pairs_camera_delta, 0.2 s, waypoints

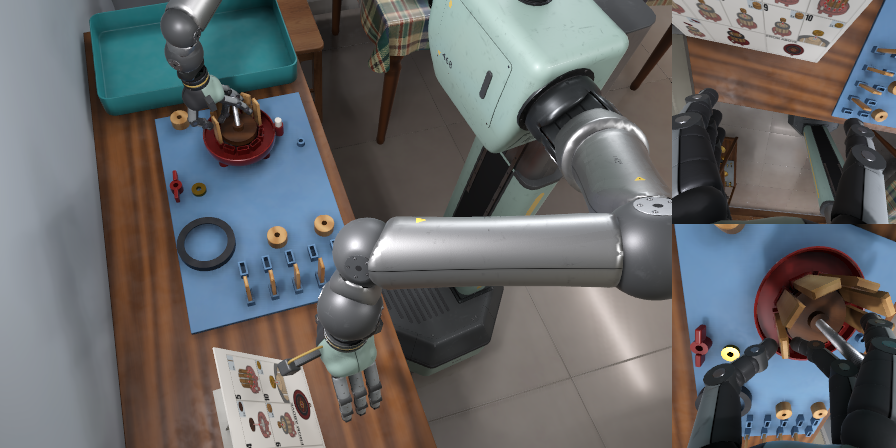R -292 -249 1331, 7 43 90, 83 -53 19, 13, tips 0 -16 145, 23 83 143, 0 14 147, -23 82 143. L 7 211 843, -4 49 87, -40 -80 44, 126, tips 0 76 145, 23 -74 147, 0 -74 147, -23 -74 147. Base. Camera 1183, 4 -49 -87

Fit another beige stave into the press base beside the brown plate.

R: position x=+0 y=-3 z=-5 grip=-1 thumb thumb_x=+0 thumb_y=+0 thumb_z=+0 index index_x=+0 index_y=+15 index_z=-9 middle middle_x=+0 middle_y=+1 middle_z=+0 ring ring_x=+0 ring_y=+16 ring_z=-10 | L: position x=+0 y=+1 z=+0 rotation rx=+0.0 ry=+0.0 rz=+0.0 | base forward=+0 left=+0 turn_left=+0.0
